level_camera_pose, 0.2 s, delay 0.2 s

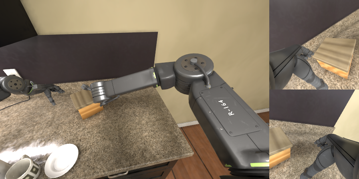R -148 375 415, -35 91 22, 41 -6 91, 81, tips 13 -10 103, 18 89 104, 3 90 105, -11 90 102, -24 88 86. L -426 381 432, 28 96 7, 7 6 -100, 81, tips 12 10 103, 17 -88 105, 3 -90 105, -10 -90 102, -24 -87 86. Camera 580, 0 60 80, 100 0 0
R463594354465591522541494591081t500500500i500500500m500500500r500500500l500500500 L394595358528596507507506400081t500500500i500500500m500500500r500500500l500500500

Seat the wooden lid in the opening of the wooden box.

Rm500501500 Li500498500
